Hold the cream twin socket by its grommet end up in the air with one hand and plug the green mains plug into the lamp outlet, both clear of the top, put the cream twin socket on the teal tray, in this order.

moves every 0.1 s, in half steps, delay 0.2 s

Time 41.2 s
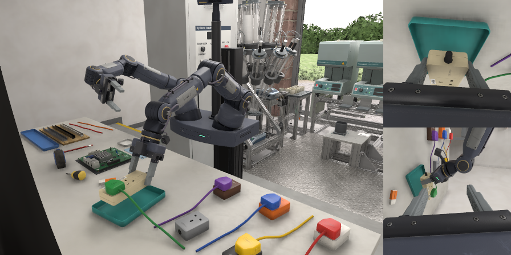C519 R431559509562533429531406484072e415537627 L455614447471588461581501441066e520537527

R501498504
hold
hold
hold
R502498501 L502496500
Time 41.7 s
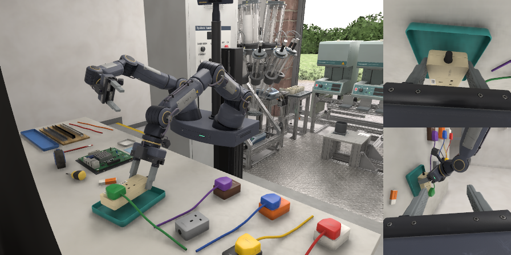C519 R431559509562533429531406484072e415537627 L455615447471588461581501441066e519537527

hold
hold
L500496502
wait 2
R502498501 L503508503498500500500
L503520503498500499500
L503526503
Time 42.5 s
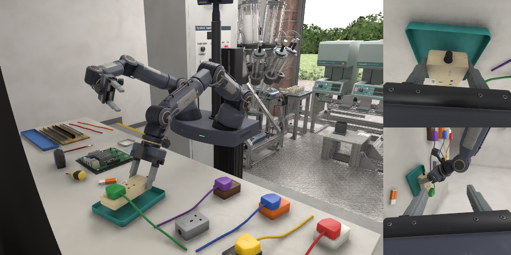C519 R431559509562533429531406484072e415537627 L455615447471588461581501441066e519538527

L500520502498500500500
L500516502
L500514502
L502512501
